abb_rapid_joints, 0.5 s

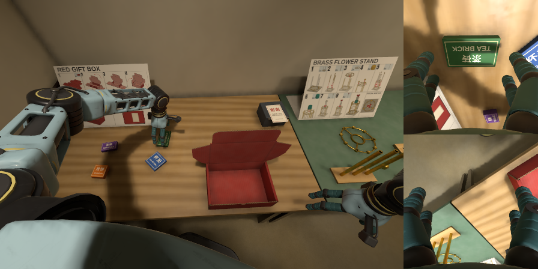R joints 103 82 -122 133 78 -74 -27, 339 -292 961, 0 1 -100, 20 98 1, 112, tips 19 -66 131, 19 66 131, -19 66 131, -19 -66 131. L joints 67 48 -98 68 78 -66 40, 507 368 819, -4 12 -99, -97 -24 1, 99, tips 19 59 133, 19 -56 134, -19 -56 134, -19 56 134. Torso joints 782. Base. Head 20 54. Camera 122 25 1472, 55 20 -81, 34 -94 0
T_ROB_R: MoveAbsJ [103.1,82.2,-122.5,132.5,78.0,-74.2,-26.9], vmax, fine, tool0;
T_ROB_R: g_MoveTo 111.7;
T_ROB_R: Set_thumb [18.6,-66.4,131.1];
T_ROB_R: Set_index [18.6,66.1,131.4];
T_ROB_R: Set_middle [-18.6,65.9,131.2];
T_ROB_R: Set_ring [-18.6,-66.2,131.3];
T_ROB_L: MoveAbsJ [67.1,47.9,-97.8,68.4,78.2,-65.9,39.7], vmax, fine, tool0;
T_ROB_L: g_MoveTo 98.7;
T_ROB_L: Set_thumb [18.7,58.6,133.0];
T_ROB_L: Set_index [18.6,-56.3,133.8];
T_ROB_L: Set_middle [-18.6,-55.7,133.5];
T_ROB_L: Set_ring [-18.6,55.7,133.6];
Set_torso [781.9];
Set_base [0.0,0.0,0.0];
Set_head [20.0,54.4];

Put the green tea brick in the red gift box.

T_ROB_R: Set_index [18.6,66.0,131.4];
T_ROB_R: Set_middle [-18.6,66.4,131.2];
T_ROB_R: Set_ring [-18.6,-65.5,131.2];
T_ROB_L: MoveAbsJ [62.2,43.2,-97.5,60.3,77.9,-61.2,38.7], vmax, fine, tool0;
T_ROB_L: g_MoveTo 108.8;
T_ROB_L: Set_thumb [18.7,62.3,131.2];
T_ROB_L: Set_index [18.6,-62.8,131.1];
T_ROB_L: Set_middle [-18.6,-62.4,130.8];
T_ROB_L: Set_ring [-18.6,62.4,130.9];
